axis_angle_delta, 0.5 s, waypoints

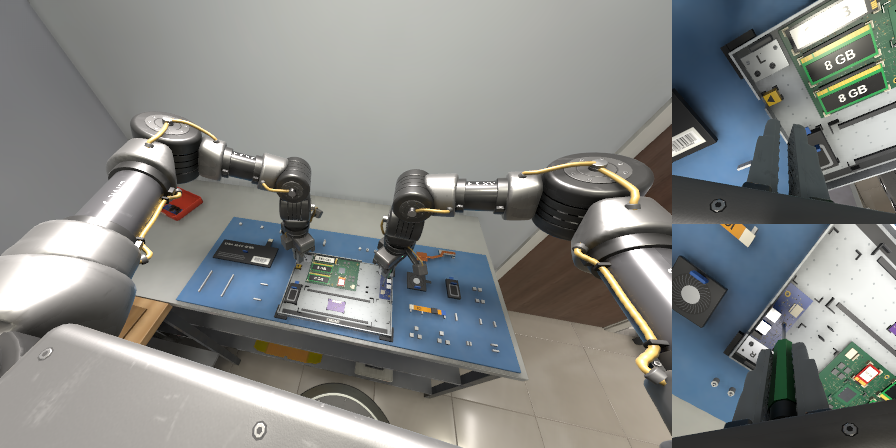R 488 -47 116, 0 0 -100, -81 59 0, 16. L 481 228 98, -8 6 -99, -62 -79 0, 9. Base. Head 14 48. Camera 126 19 690, 65 16 -74, 24 -97 0

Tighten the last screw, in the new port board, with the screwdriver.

right position: 0.0 0.0 -0.3; rotation: 0.00 0.00 -1.00 29.8; gripper: 0.0
left position: 0.1 0.0 0.0; gripper: 1.0
head: -0.1 0.0
